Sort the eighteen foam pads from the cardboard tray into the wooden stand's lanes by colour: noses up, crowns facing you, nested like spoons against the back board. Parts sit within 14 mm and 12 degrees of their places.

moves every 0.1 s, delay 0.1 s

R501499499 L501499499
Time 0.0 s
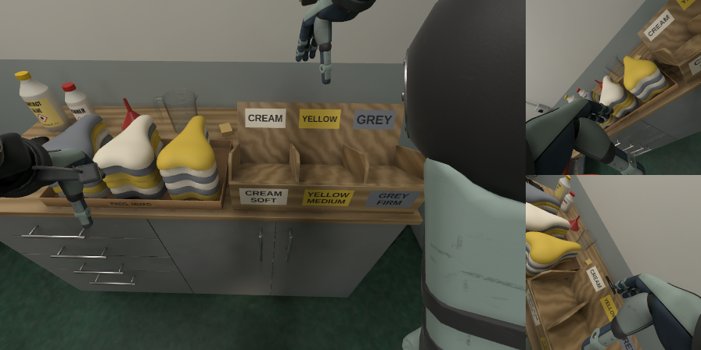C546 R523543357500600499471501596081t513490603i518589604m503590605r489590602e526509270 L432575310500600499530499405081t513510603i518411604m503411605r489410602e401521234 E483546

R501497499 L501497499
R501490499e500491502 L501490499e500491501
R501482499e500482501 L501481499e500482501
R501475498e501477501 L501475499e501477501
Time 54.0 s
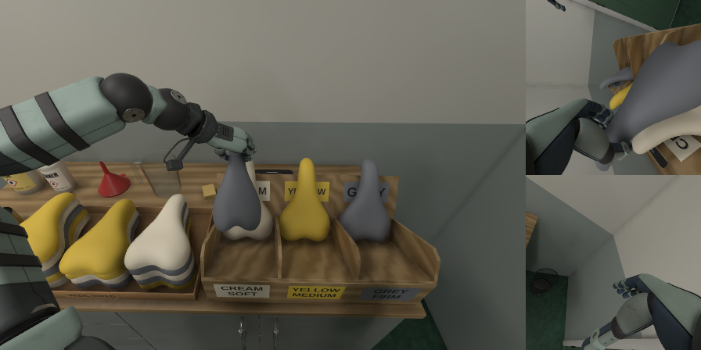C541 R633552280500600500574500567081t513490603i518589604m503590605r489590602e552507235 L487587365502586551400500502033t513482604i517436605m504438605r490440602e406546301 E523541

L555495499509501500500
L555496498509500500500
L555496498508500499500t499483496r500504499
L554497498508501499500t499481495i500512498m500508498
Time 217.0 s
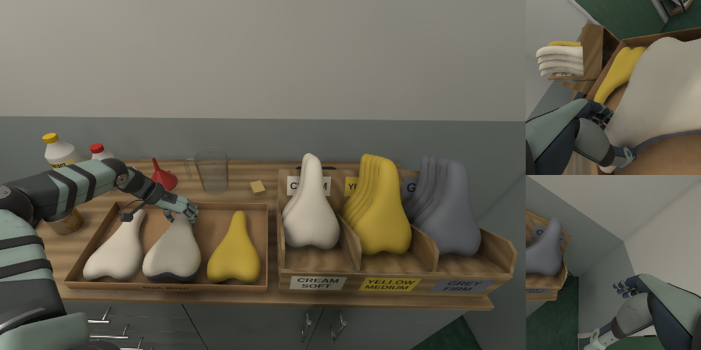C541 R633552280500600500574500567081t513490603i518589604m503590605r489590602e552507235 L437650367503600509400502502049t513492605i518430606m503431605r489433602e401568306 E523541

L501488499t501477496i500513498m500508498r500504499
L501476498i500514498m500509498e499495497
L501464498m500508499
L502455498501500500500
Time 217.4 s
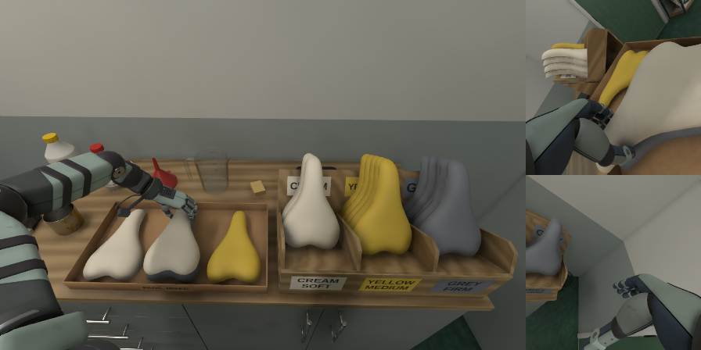C541 R633552280500600500574500567081t513490603i518589604m503590605r489590602e552507235 L438641367503600510400503502045t513489604i518431605m503433605r489435602e400566304 E523541

L505448497
L513448496503500500500
L525451495506500501500
L533457493508500501500r500503500
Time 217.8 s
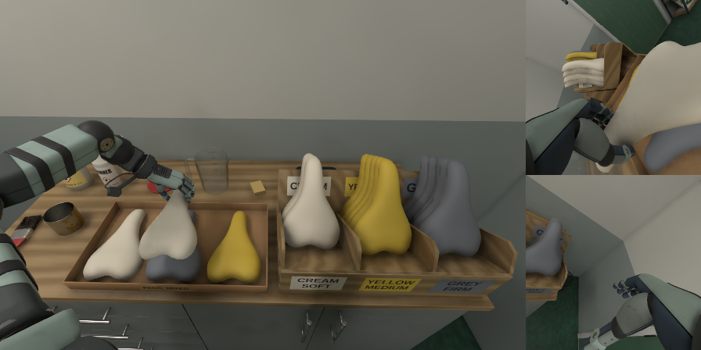C541 R633552280500600500574500567081t513490603i518589604m503590605r489590602e552507235 L443620366502599515400502502042t513488604i517432605m503434605r489435601e398559300 E523541

L539460492509501500500
L542463492509501499500
L544465493511500500500
L545468492512500500500r500503500e506490502
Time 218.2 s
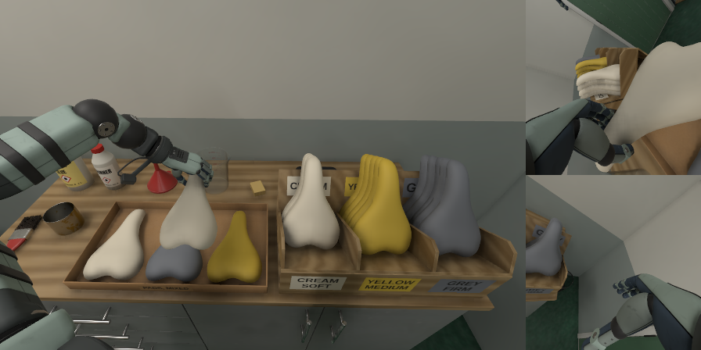C541 R633552280500600500574500567081t513490603i518589604m503590605r489590602e552507235 L458606365502596527400502503040t513486604i517433605m503434605r489436602e397557298 E523541

L547469491512500500500t500479496i500514498m501509499e509487504
L548471491512501499500e513484506
L548472492512501499500r501504500e516480507
L549474492513500500500e520478508
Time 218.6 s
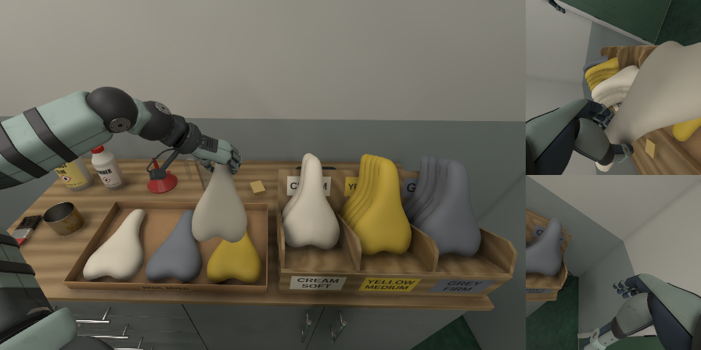C541 R633552280500600500574500567081t513490603i518589604m503590605r489590602e552507235 L480592362502589546400501503037t512486604i518435605m504437605r489438602e403549300 E523541

L550476491514500500500
L551478491514501499500
L551480492514501499500r500504499
L552483492515501500500
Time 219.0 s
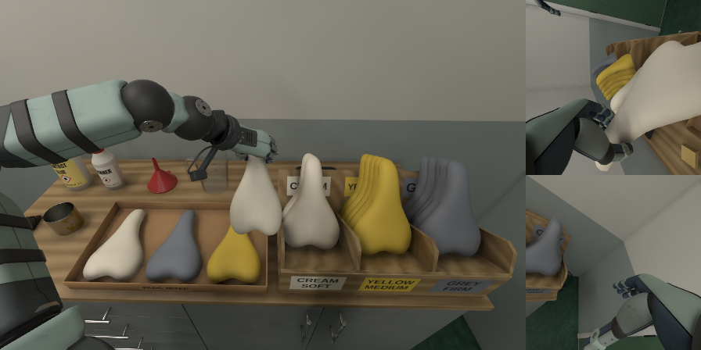C541 R633552280500600500574500567081t513490603i518589604m503590605r489590602e552507235 L502582360503578563400500504035t512485604i518436605m504438605r490439602e414538303 E523541

L553486492516500500500
L553489493516500500500
L553494493517501500500e549485509
L545499494515501500500e545492508
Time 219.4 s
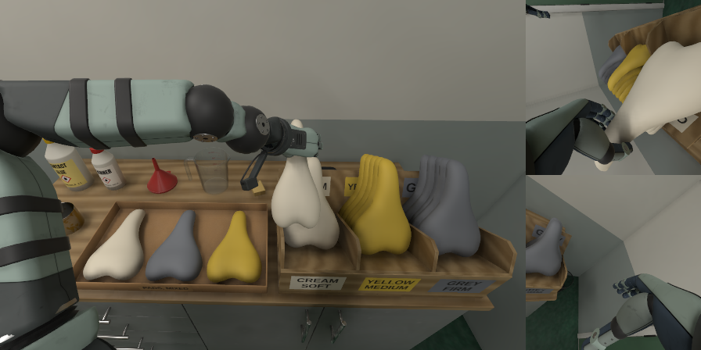C541 R633552280500600500574500567081t513490603i518589604m503590605r489590602e551507235 L525577359502560580400499504033t513483604i518437605m504438605r490440602e434529306 E523541

L533502496512500499500e536496506
L519502498508500499500t501479495i499513498m500508498
L507501498
hold
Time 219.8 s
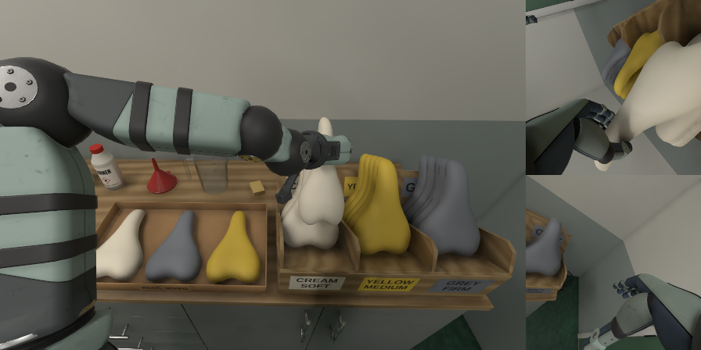C541 R633552280500600500574500567081t513490603i518589604m503590605r489590602e551507235 L534578358503550586400499504032t513483604i518438605m504439605r490440602e443527307 E523541

hold
L498499499
hold
hold
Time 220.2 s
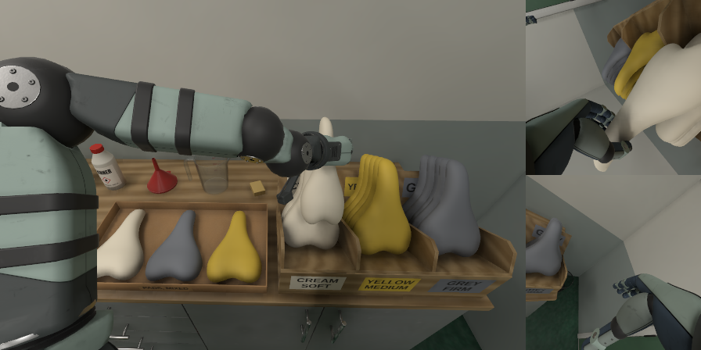C541 R633552280500600500574500567081t513490603i518589604m503590605r489590602e551507235 L534578358503550586400499504030t513482604i517439605m503440605r490441601e444527308 E523541

L498500500
hold
hold
hold
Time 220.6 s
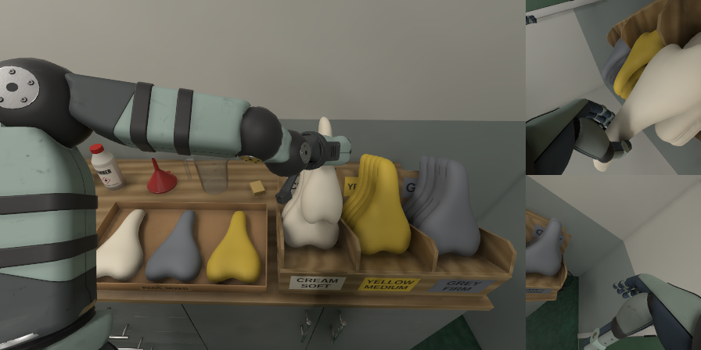C541 R633552280500600500574500567081t513490603i518589604m503590605r489590602e551507235 L534578358503550586400499504029t513481604i517439605m503440605r490441601e443527308 E523541

hold
L499506495
L498515491500500501500
L497526486i500511497r500502500
L497534483500500501500
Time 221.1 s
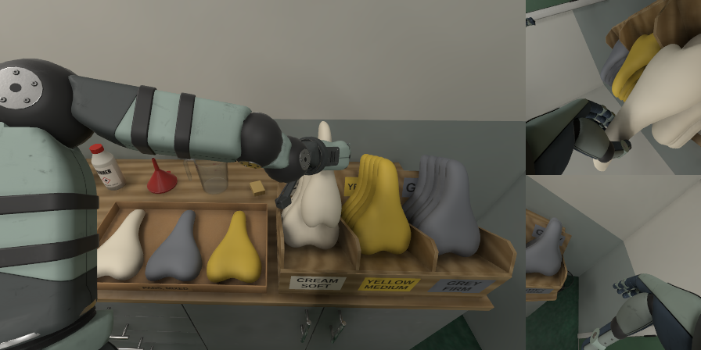C541 R633552280500600500574500567081t513490603i518589604m503590605r489590602e551507235 L534582356502550586400498504028t513480604i517440605m504441605r490441601e445528309 E523541

L498538484500500502500
L498538489e513514513
L498529498
L498519507
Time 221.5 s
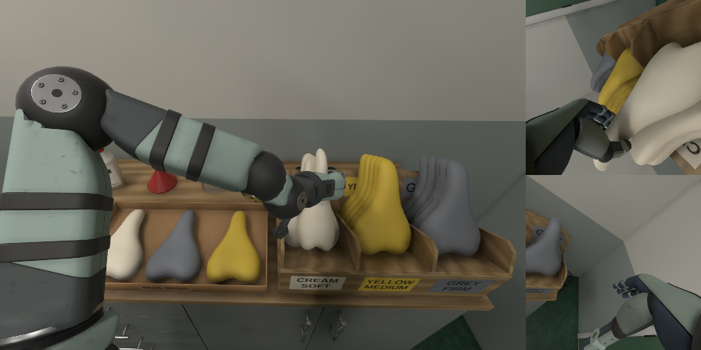C541 R633552280500600500574500567081t513490603i518589604m503590605r489590602e551507235 L533596351501550587400496504027t513480604i518440605m504441604r490442602e449531312 E523541

L499511510
L499507507t500486496i500507498m500504499
L499503503t500495499i500502500m500501500r500501500
Lt500501500i500499500m500499500r500499500
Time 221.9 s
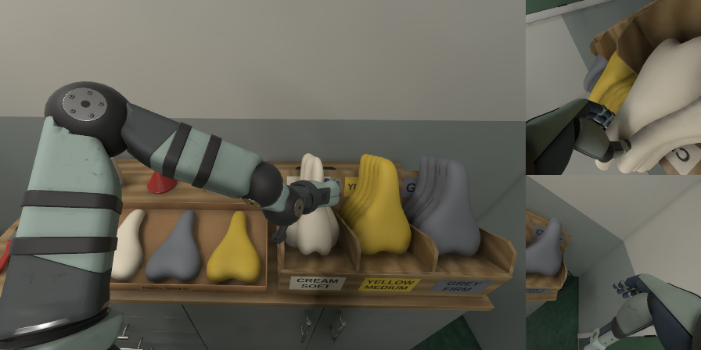C541 R633552279500600500574500567081t513490603i518589604m503590605r489590602e551507235 L533603354502550586400496504027t513480604i518440605m503441604r490442602e449536315 E523541

hold
Lt500501500m500499500r500498500
Lt500501500i500499500m500499500r500498500
Lt500502500i500497500m500497500r500496500
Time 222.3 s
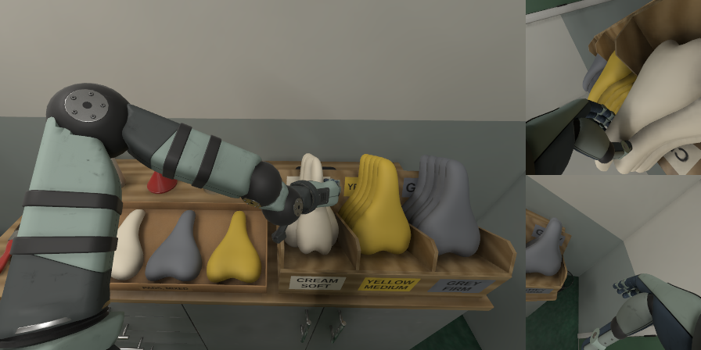C541 R633552279500600500574500567081t513490603i518589604m503590605r489590602e551507235 L533603355502550586400496504031t513482604i518438605m503440605r490441602e449536315 E523541

Lt499507500i500493500m500493500r500492500
L499500499t499510500i500490500m500490500r500489500
Lt500512500i500489500m500488500r500488500
Lt500511500i500490500m500489500r500489500
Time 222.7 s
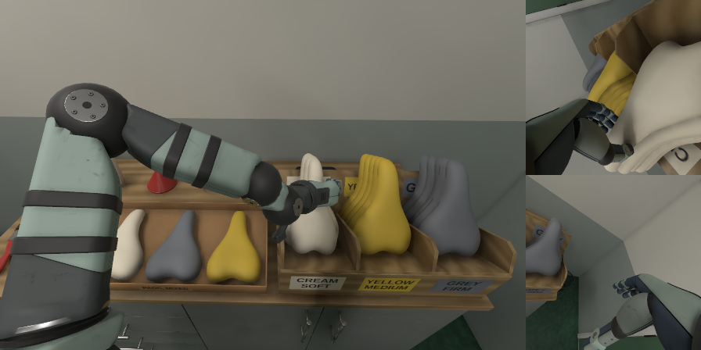C541 R633552280500600500574500567081t513490603i518589604m503590605r489590602e551507235 L533603355502550586400496504043t513488605i518432605m503433605r490433602e449536315 E523541

Li500494500
hold
hold
hold
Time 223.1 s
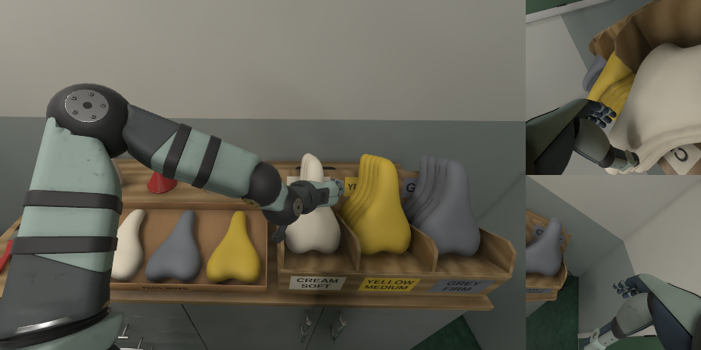C541 R633552280500600500574500567081t513490603i518589604m503590605r489590602e551507235 L533603355502550586400496504063t513499605i518422605m503423605r490423602e449536315 E523541

hold
hold
L500492493t500502500i500498500m500498501r500498500
L498485486t500503500i500497500m500496501r500496500
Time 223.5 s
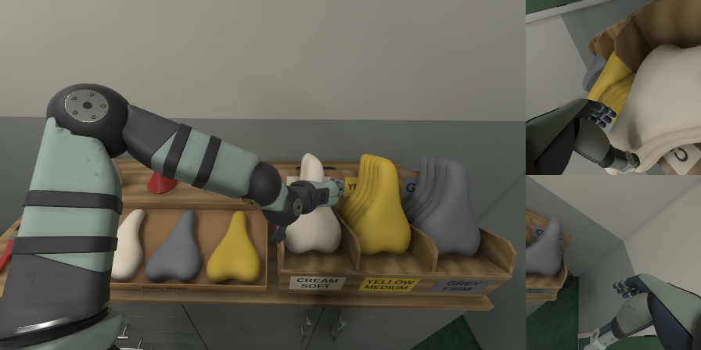C541 R633552280500600500574500567081t513490603i518589604m503590605r489590602e551507235 L533603355501550586400496504064t512499605i518422605m503422605r490423602e449536315 E523541

L491480480m500497500
L481479479499500500500
L464488488496499500500e460498491
L450500499494499501500e442514496
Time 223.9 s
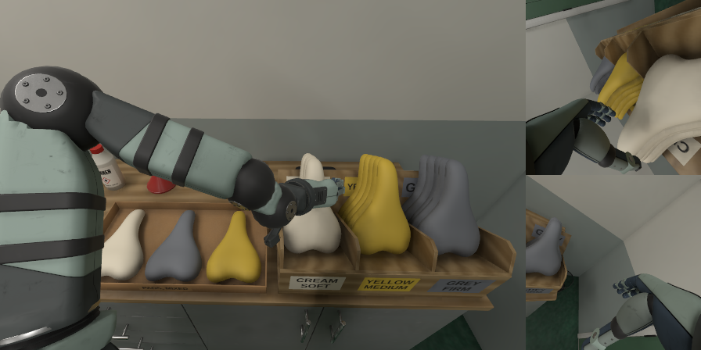C541 R633552279500600500574500567081t513490603i518589604m503590605r489590602e551507235 L527595347502551586400496504070t512502604i518420605m503419605r490419602e445530311 E523541

L443507506493500500500
L443508508492500500500
L444509507491499500500
L446509506491499500500
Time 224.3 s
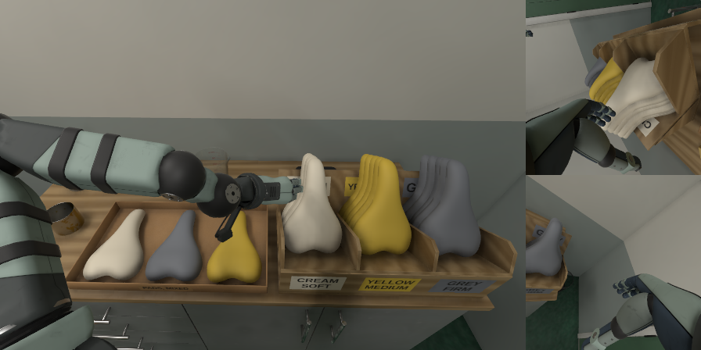C541 R633552280500600500574500568081t513490603i518589604m503590605r489590602e552507235 L504598349501561579400496504070t512502604i518420605m503419605r490419602e418539306 E523541

L447510506491499500500
L447511508490499501500
L447513509489499501500e468552479
L447514509489499500500
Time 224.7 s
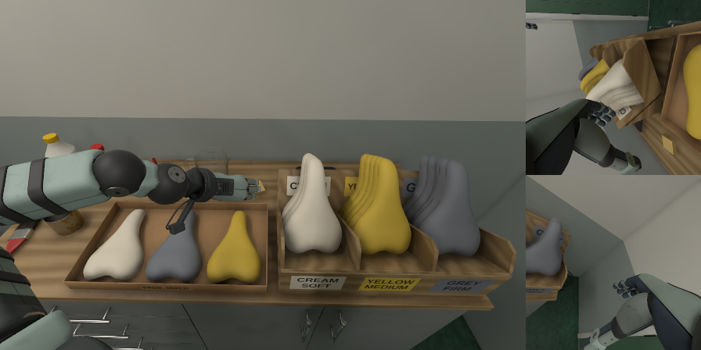C541 R633552280500600500574500567081t513490603i518589604m503590605r489590602e552507235 L479604353501573568400497504070t512502604i518420605m503419605r490419602e392564295 E523541

L446515509489499500500
L447514509489499500500
L448514509489499501500
L448515509489499501500
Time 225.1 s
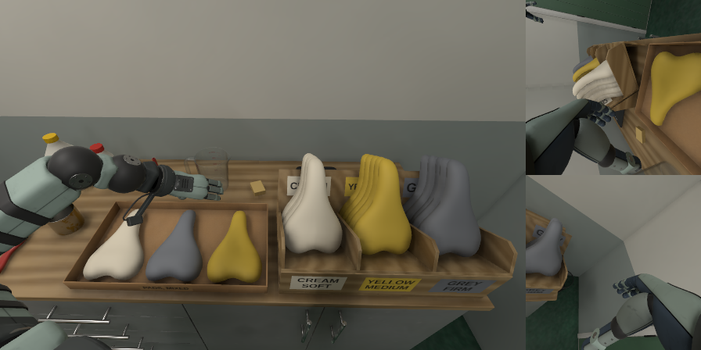C541 R633552280500600500574500567081t513490603i518589604m503590605r489590602e552507235 L459611356501582557400499504070t512502604i518420605m503419605r490419602e387578288 E523541

L448516510488499501500
L448517510488499501500
L449518510488499501500
L450519510488499501500
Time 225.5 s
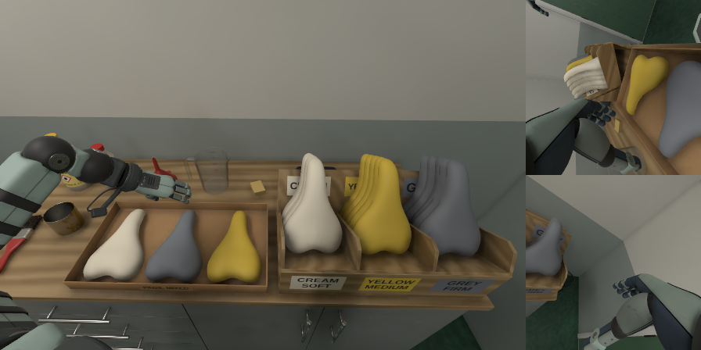C541 R633552280500600500574500567081t513490603i518589604m503590605r489590602e552507235 L436618360501591542400499504070t512502604i518420605m503419605r490419602e387582286 E523541

L451520510488499501500
L452521509488499501500
L459520509490499501500
L464518508492499501500
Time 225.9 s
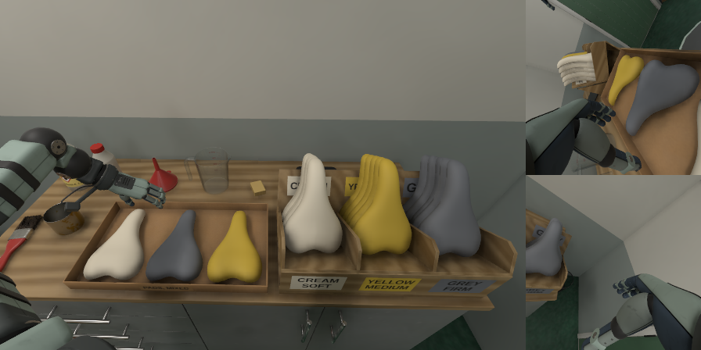C541 R633552280500600500574500567081t513490603i518589604m503590605r489590602e552507235 L414629364500597523400500503070t512502604i518420605m503419605r490419602e392570295 E523541

L466518507493499500500e525480527
L466521507492499500500e526493530
L466525507492500500500e525512529
L474526504494500501500e516523520
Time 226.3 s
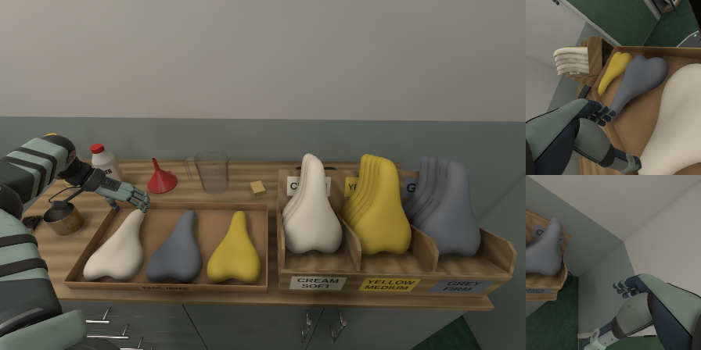C541 R633552280500600500574500567081t513490603i518589604m503590605r489590602e552507235 L400637367500599513400500502070t512502604i518420605m503419605r490419602e400565304 E523541

L484523501496500501500e507524510
L493514499
hold
L501499498
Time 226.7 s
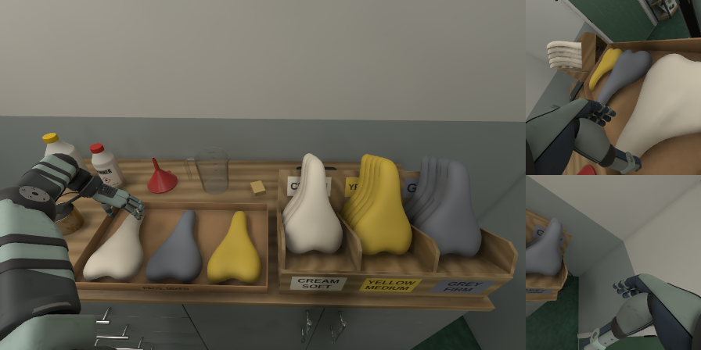C541 R633552279500600500574500567081t513490603i518589604m503590605r489590602e552507234 L394645368499600508400499502070t512502604i518420605m503419605r490419602e405573310 E523541

hold
hold
hold
hold
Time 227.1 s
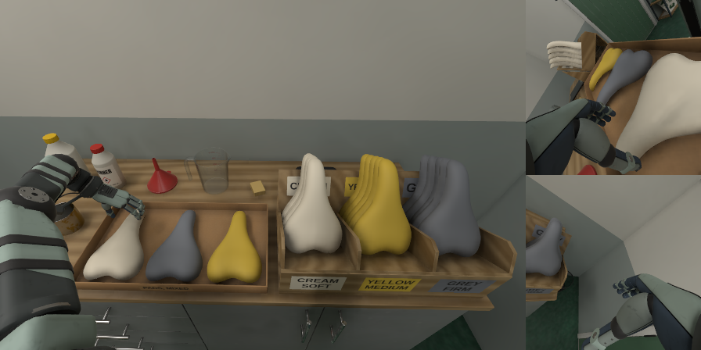C541 R633552280500600500574500567081t513490603i518589604m503590605r489590602e552507235 L394645368499600508400499502070t512502604i518420605m503419605r490419602e405573310 E523541

L501498497
L502498497
L502498497
hold
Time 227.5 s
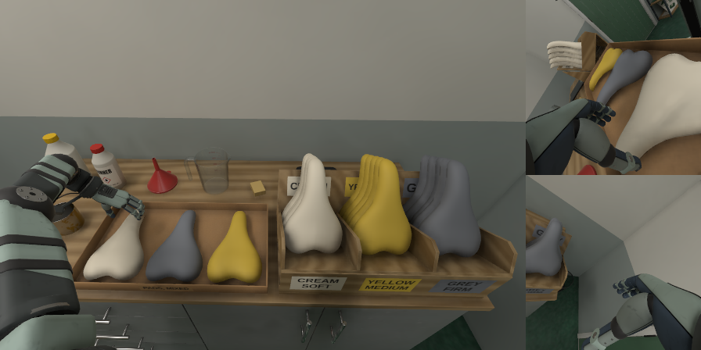C541 R633552280500600500574500567081t513490603i518589604m503590605r489590602e552507235 L394645368499600508400499502070t512502604i518420605m503419605r490419602e404573309 E523541

hold
L501505498500500499500
L501512498501499498500
L500519497502499498500
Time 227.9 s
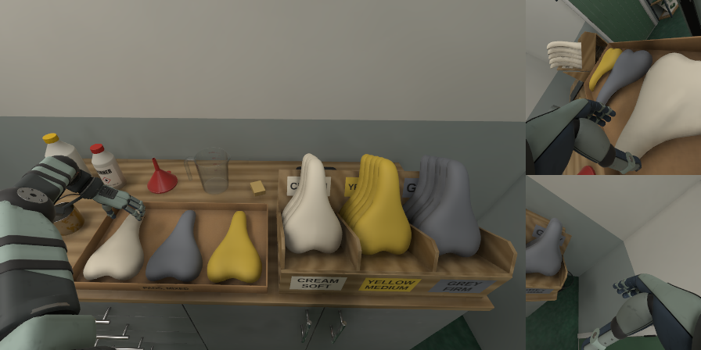C541 R633552280500600500574500567081t513490603i518589604m503590605r489590602e552507235 L394647368500600508400500502070t512502604i518420605m503419605r490419602e404574309 E523541

L499521497503499498500t500498500i500502500m500502500r500503500
L499517497502499498500m500501500
L500510497501499498500t500490501i499505501m500503500
L501504498501499499500t500498500i500501500
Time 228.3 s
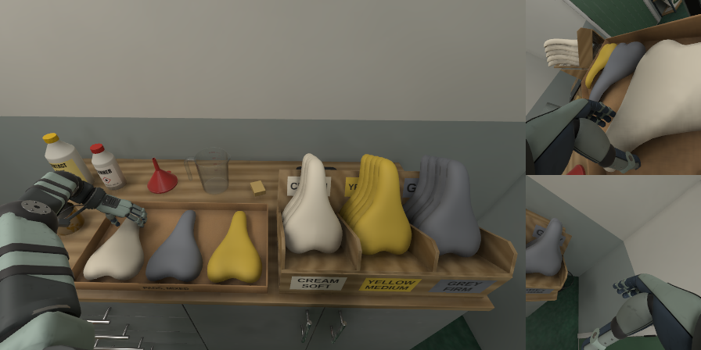C541 R633552280500600500574500567081t513490603i518589604m503590605r489590602e552507235 L394655367503599511400503500067t513500605i518421605m503420605r490421602e403580308 E523541

Lt500493500i500504500m500503500
Lt500503499i500499499m500501500
hold
Lt500501500i500501500m500502500r500503500
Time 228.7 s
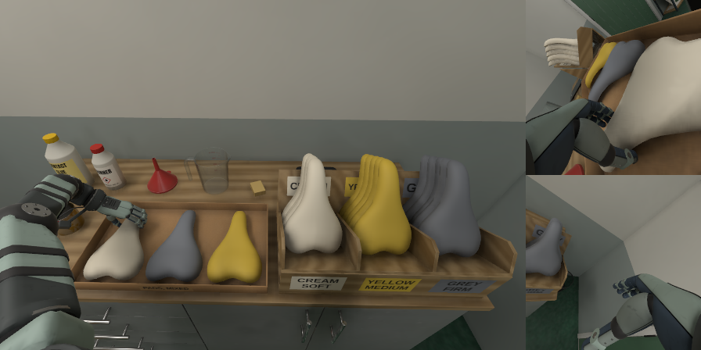C541 R633552280500600500574500567081t513490603i518589604m503590605r489590602e552507235 L394656367504599512400504500062t512497604i518423605m503423605r490422602e403581308 E523541

Lt500495500i500506500m500505500r500506500
Lm500505500
Lt500495500i500505500m500505500r500506500
Lt500496500i500506500m500505500r500505500
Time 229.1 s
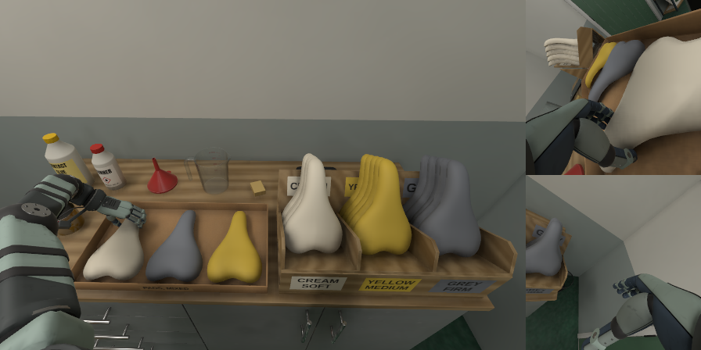C541 R633552280500600500574500567081t513490603i518589604m503590605r489590602e552507235 L394656367504599512400504500053t513494604i518428605m503427605r490427602e403581308 E523541

Lt500501500i500501500m500505500r500505500
Lt500501500m500505500r500505500
Lt500499500i500501500m500499500r500505500
Lt501489500i500505500m500501500
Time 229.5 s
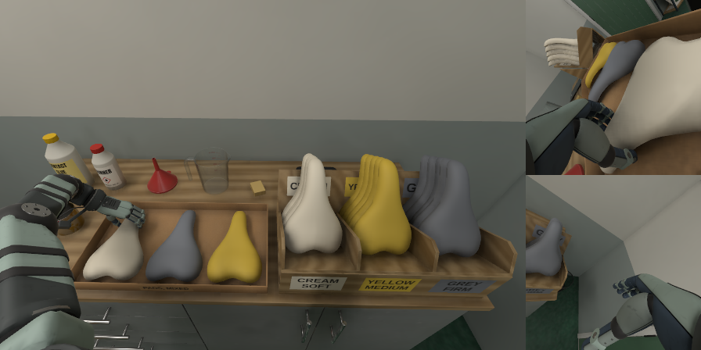C541 R633552280500600500574500567081t513490603i518589604m503590605r489590602e552507235 L394656367504599512400504500052t513495604i518429605m503432605r490434602e403581308 E523541

Lt501481498i500510499m500503499
L501498498t501476497i500513499m500506499r500502500
L501491498t501478497r500503500
L501482498t501477496i500514498m500508499
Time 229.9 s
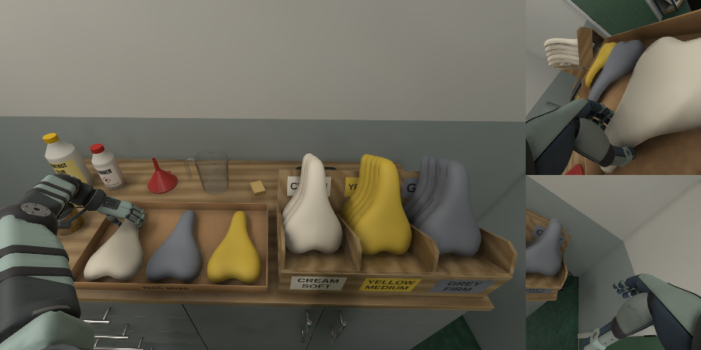C541 R633552280500600500574500567081t513490603i518589604m503590605r489590602e552507235 L394655367504599512400504500047t513491605i518431605m503432605r490434602e403581308 E523541

L501470498t501478496r500504500
L501460497
L501451498r500504499
L503447498
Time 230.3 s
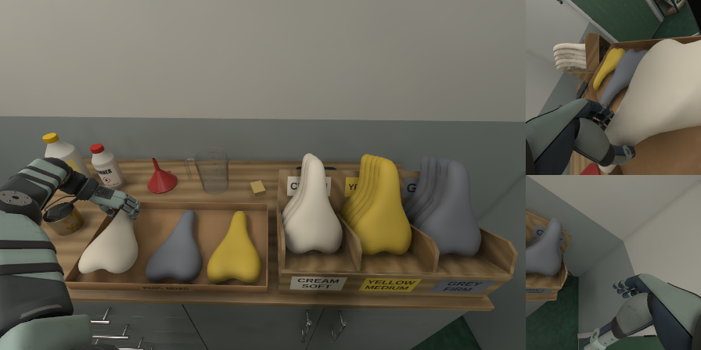C541 R633552279500600500574500567081t513490603i518589604m503590605r489590602e552507235 L394639367504599512400504500044t513489604i518432605m503434605r490436602e402569306 E523541

L512448497501500500500
L523453495503500500500e495464482
L533459493505500500500
L540464491507501500500
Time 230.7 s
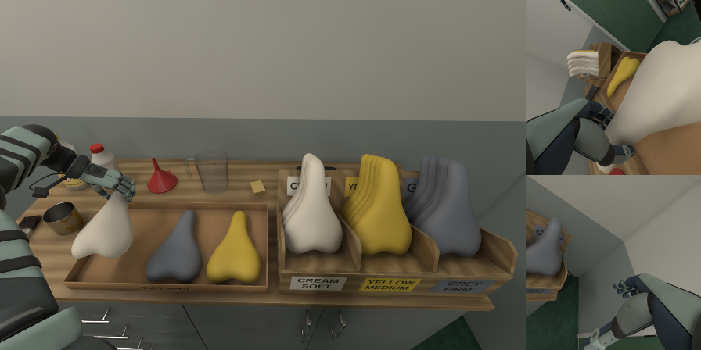C541 R633552279500600500574500567081t513490603i518589604m503590605r489590602e552507234 L400622366503599515400504499042t513488604i518433605m503435605r490437601e401558302 E523541

L539471491507501500500
L535478493506500500500e486508485
L533481494505500500500t500479496i499515498m500508499r500503500e488523495
L537480493506501500500e488531497
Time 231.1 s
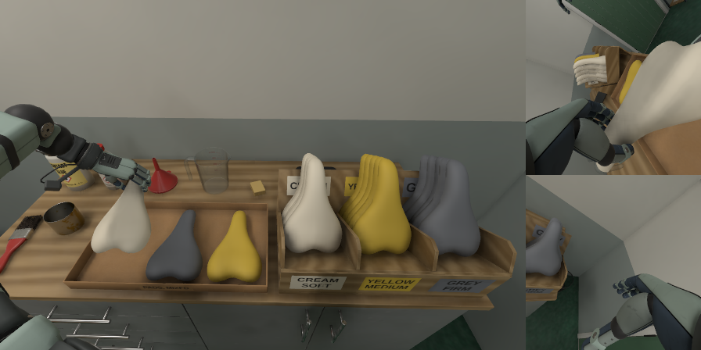C541 R633552280500600500574500567081t513490603i518589604m503590605r489590602e552507235 L416611365503597525400503500039t513486604i518434605m503435605r490437601e394554292 E523541

L544478491507501500500e490530497
L548475490508500500500e493523497
L550476490509500500500t501479496i500512498r500503500e497513499
L551477490509500500500e500504501
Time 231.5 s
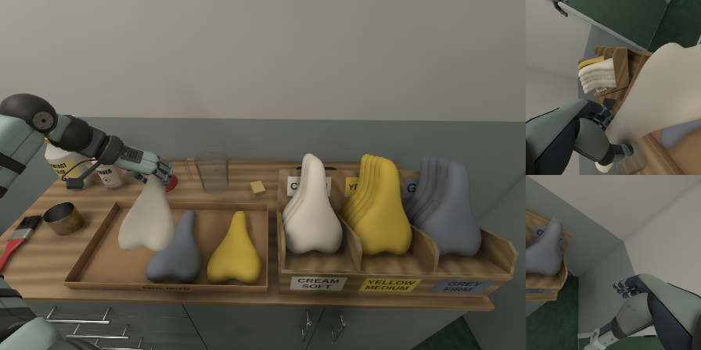C541 R633552280500600500574500567081t513490603i518589604m503590605r489590602e552507235 L435602362502594535400502501037t512486604i517436605m503437605r490439601e390567290 E523541

L551478491509500499500e502498503
L552480492509501499500e504494506
L552481492509501499500r500504499e507488508
L552482491509501500500e510482510
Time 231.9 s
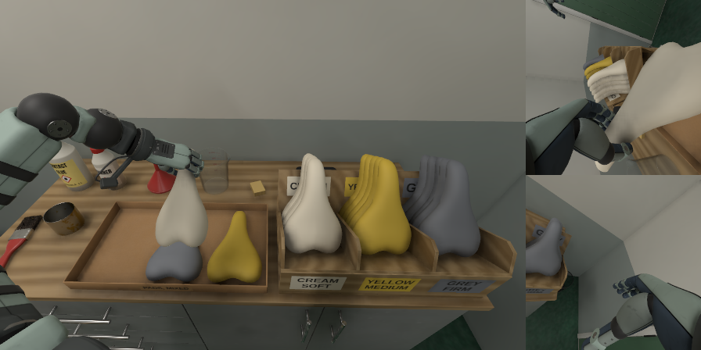C541 R633552280500600500574500567081t513490603i518589604m503590605r489590602e552507235 L459593359502587548400502502034t513484604i517437605m503438605r489440602e391565292 E523541

L552481491510501500500
L553482491510501500500
L553483491510501499500
L553485491510500499500
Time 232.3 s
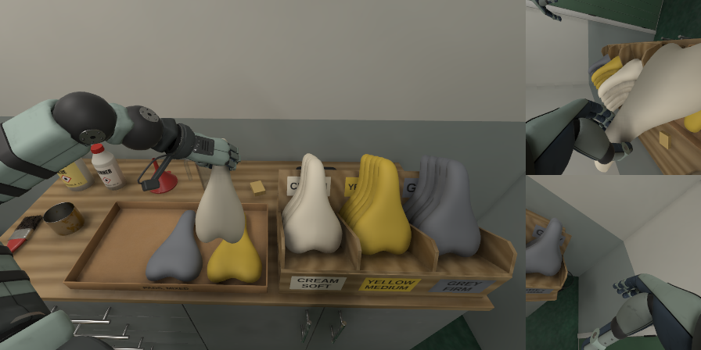C541 R633552280500600500574500567081t513490603i518589604m503590605r489590602e552507235 L481585357502579561400501503033t513483604i517438605m503439605r489440601e398554298 E523541

L552486492510500500500t500479495i500514497m501508499
L553486492510501500500
L553487492511501500500
L553488492511501500500
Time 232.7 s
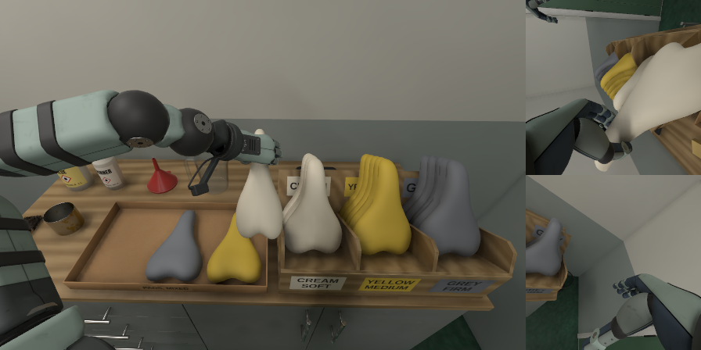C541 R633552280500600500574500567081t513490603i518589604m503590605r489590602e552507235 L501580355502571570400500503031t512483604i518439605m504440605r489441601e409543302 E523541

L553489492511501500500
L553491493512501500500
L550492494512500500500
L541495495510500500500
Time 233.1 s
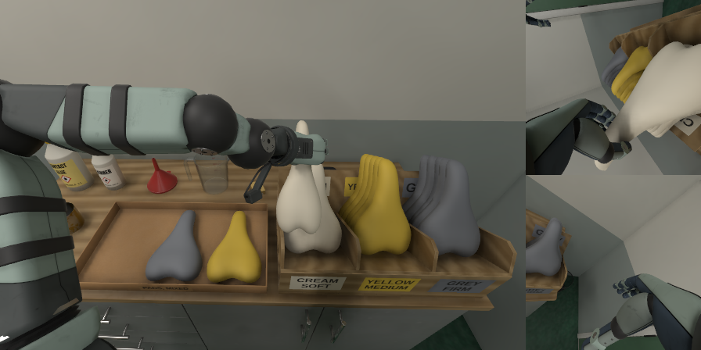C541 R633552280500600500574500567081t513490603i518589604m503590605r489590602e551507235 L524576353503558581400499504029t512482604i518440605m504441605r489441601e429531306 E523541

L530497497507501500500
L515498498504501500500
L504499499
Lt502481494r500503500
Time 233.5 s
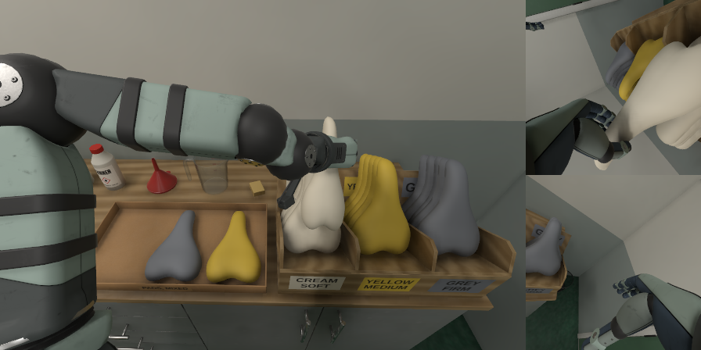C541 R633552280500600500574500567081t513490603i518589604m503590605r489590602e551507235 L535574352503550586400498504028t512481604i518440605m504441605r489441601e443526306 E523541

hold
L498499499
hold
L499499499
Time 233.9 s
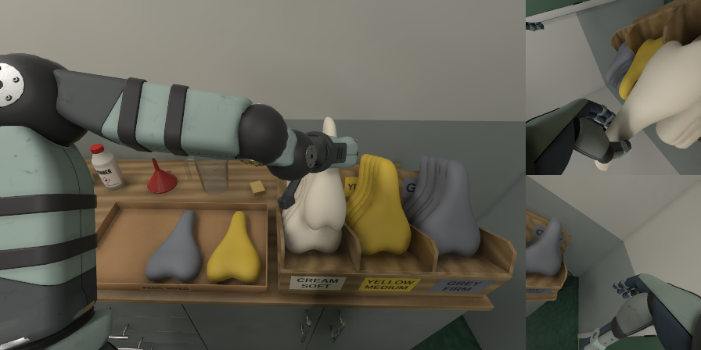C541 R633552280500600500574500567081t513490603i518589604m503590605r489590602e551507235 L535574352503550586400498504027t513480604i518440605m504441605r489442602e444526306 E523541

L498499500t501483495r501503500
hold
hold
Lr500504499
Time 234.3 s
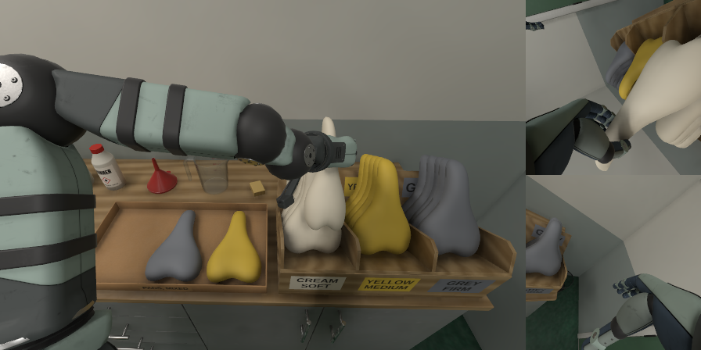C541 R633552280500600500574500567081t513490603i518589604m503590605r489590602e551507235 L534574352503550586400498504026t513480604i518441605m504442605r490443602e443526307 E523541

hold
L499502497
L499509494501500500500
L498518490
